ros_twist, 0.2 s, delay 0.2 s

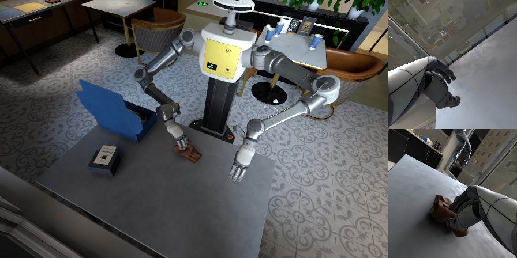R 593 -8 34, 12 31 -94, 49 81 33, 13, tips 16 36 135, 25 64 136, 6 67 135, -12 61 132. L 700 313 163, 21 0 -98, -98 -1 -21, 45, tips 14 -20 134, 25 -81 135, 7 -82 135, -11 -82 131. Base. Camera 1178 272 947, -61 -23 -76, -42 90 6

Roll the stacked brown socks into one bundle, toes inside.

right_twist: {linear: {x: 0.011, y: 0.060, z: 0.074}, angular: {x: -0.55, y: 0.24, z: 0.33}}
right_gripper: {position: 0.000}
right_thumb: {thumb_x: 0.000, thumb_y: 0.000, thumb_z: 0.000}
right_index: {index_x: 0.000, index_y: 0.000, index_z: 0.000}
right_middle: {middle_x: 0.000, middle_y: 0.000, middle_z: 0.000}
right_ring: {ring_x: 0.000, ring_y: 0.000, ring_z: 0.000}
left_twist: {linear: {x: -0.002, y: 0.001, z: 0.002}, angular: {x: 0.00, y: 0.00, z: 0.00}}
left_gripper: {position: 0.046}
left_thumb: {thumb_x: 0.000, thumb_y: 0.000, thumb_z: 0.000}
left_index: {index_x: 0.000, index_y: 0.000, index_z: 0.000}
left_middle: {middle_x: 0.000, middle_y: 0.000, middle_z: 0.000}
left_ring: {ring_x: 0.000, ring_y: 0.000, ring_z: 0.000}
cmd_vel: {linear: {x: 0.000, y: 0.000}, angular: {z: 0.00}}
